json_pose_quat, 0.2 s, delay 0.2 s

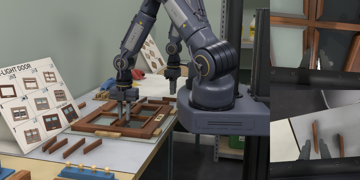R 193 -409 52, 0 0 -100, 32 95 0, 22. L 389 4 40, 0 0 -100, -98 21 0, 21. Base. Camera 200 1331 460, 11 -97 -22, -99 -11 -1
{"right": {"position": [0.193, -0.409, 0.052], "rotation": [0.000, 0.164, 0.986, 0.001], "gripper": 0.022}, "left": {"position": [0.389, 0.004, 0.040], "rotation": [0.003, -0.627, 0.779, 0.000], "gripper": 0.021}, "base": [0.000, 0.000, 0.000]}

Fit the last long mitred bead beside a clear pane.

{"left": {"position": [0.393, 0.011, 0.065], "rotation": [0.003, -0.627, 0.779, 0.001], "gripper": 0.022}}
